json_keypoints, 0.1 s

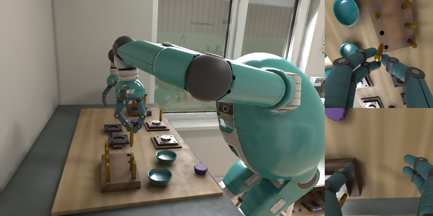R 581 -316 91, -1 0 -100, 99 10 -1, 86, tips 0 -52 146, 12 51 147, -12 51 147. L 512 153 145, -9 3 -100, 96 -26 -9, 0, tips 0 10 146, 12 -11 148, -12 -3 145. Base. Camera 527 839 407, -15 -95 -28, -99 14 5
{"right": {"points": [582.5, -315.7, 210.9, 528.4, -321.4, 91.5, 634.3, -310.8, 90.4], "thumb": [0.0, -52.3, 145.7], "index": [11.5, 51.1, 146.9], "middle": [-11.5, 51.2, 146.8]}, "left": {"points": [522.5, 150.4, 264.5, 521.6, 150.9, 144.1, 502.3, 156.1, 146.0], "thumb": [0.0, 9.9, 145.5], "index": [11.5, -11.4, 147.7], "middle": [-11.5, -3.3, 144.6]}, "base": [0.0, 0.0, 0.000]}

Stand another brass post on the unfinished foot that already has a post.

{"right": {"points": [582.8, -316.2, 210.4, 528.5, -321.7, 91.0, 634.7, -311.1, 89.9], "thumb": [0.0, -52.5, 145.7], "index": [11.5, 51.4, 146.8], "middle": [-11.5, 51.4, 146.8]}, "left": {"points": [510.6, 97.1, 261.5, 509.6, 97.5, 141.1, 490.2, 102.1, 143.0], "thumb": [0.0, 3.9, 143.1], "index": [11.5, -2.4, 144.5], "middle": [-11.5, -3.2, 145.0]}, "base": [-0.1, -0.1, 0.000]}
